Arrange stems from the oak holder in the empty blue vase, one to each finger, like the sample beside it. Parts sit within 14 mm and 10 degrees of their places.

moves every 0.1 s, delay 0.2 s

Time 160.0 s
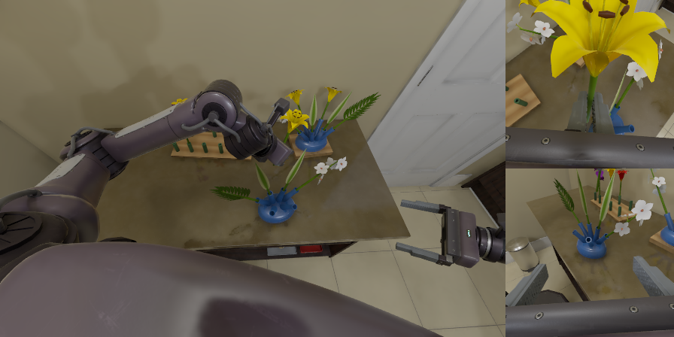C556 R592624293417537542545500589110e622573195 L526614339545574550565511425007e425585314

L528520465510505505500
L527524467512504506500e539522491
L524528468513502507500e535522488
L521530469514501507500e532509495
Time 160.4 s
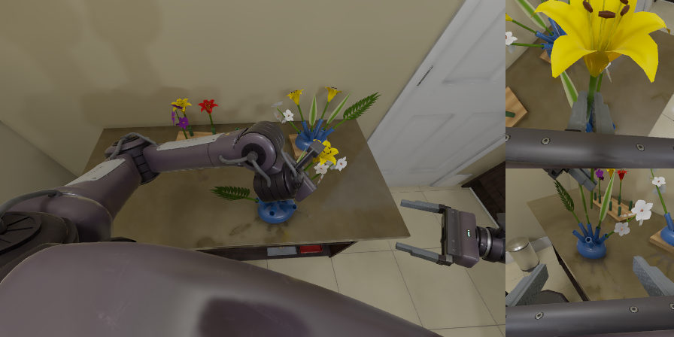C556 R592624293417537542545500589110e622573195 L540623324544569558558528423007e441593313

L515531474514500507500e533497502
L510529481513499507500e534495502
L505523489510500505500e527493501
L500516494506501503500e517493502
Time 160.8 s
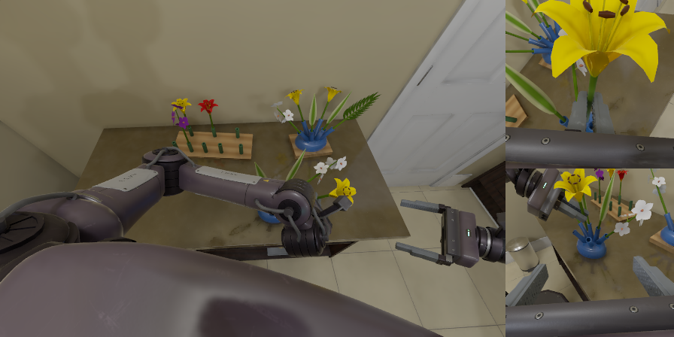C556 R592624293417537542545500589110e622574195 L547637313536560572553550431007e456595312

L497508498e508496502
L497502499500500500500e503498500
Le501499500
hold
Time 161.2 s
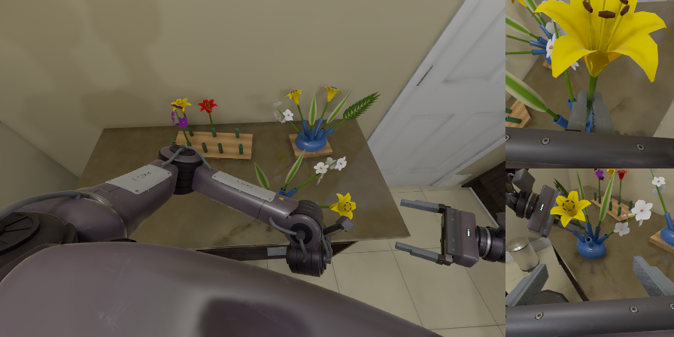C556 R591624293417537542545500589110e622574195 L547641312535557575551555434007e460594312

hold
L497504501
L495510504500499500500
L493511506
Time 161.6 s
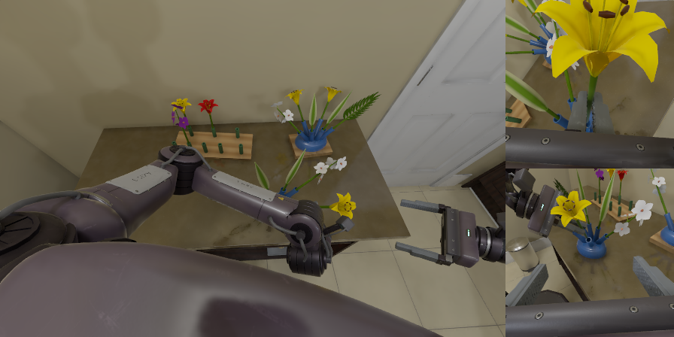C556 R592624293417537542545500589110e622574195 L548641312535557574551555434007e460594312

L492511505500500500500
L491513504
L491515505
L490517506501500501500
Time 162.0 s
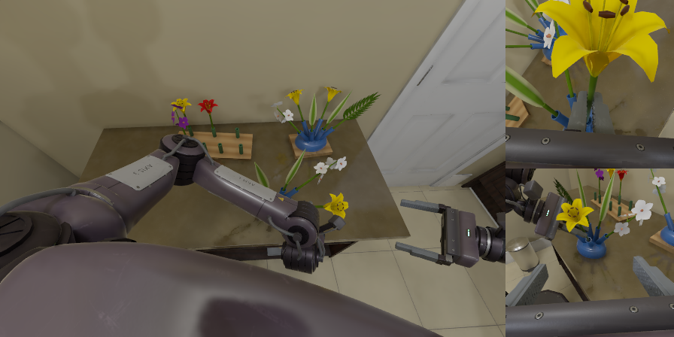C556 R592624293417537542545500589110e622574195 L544648315535557575551555434007e462587316

L489519507
L489517506501500501500
L491513506501500502500
L495508503
